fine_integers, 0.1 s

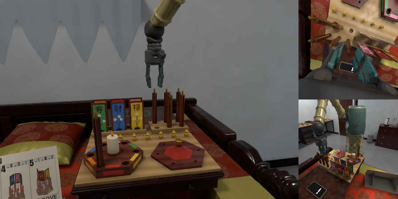R 877 -293 453, 0 0 -100, 41 91 0, 38. Base. Camera 166 191 599, 82 -52 -25, -54 -84 -1
87740,-29348,45297,-6603,-30677,-45,3789,0,0,0

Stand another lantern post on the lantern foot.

87727,-29246,44260,-6602,-30678,-43,3789,19,0,0
